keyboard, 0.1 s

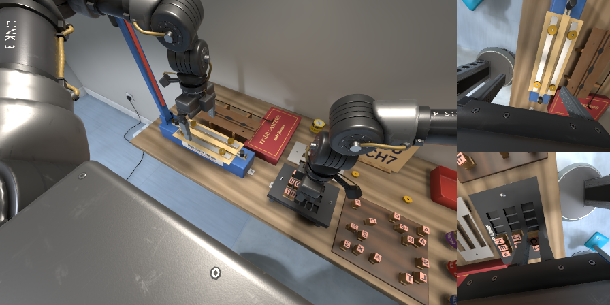R 219 517 239, 0 100 0, -53 0 -85, 19. L -88 412 422, 0 100 0, 53 0 85, 110. Base. Camera 621, 0 80 60, 100 0 0

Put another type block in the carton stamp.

R> f2 x19
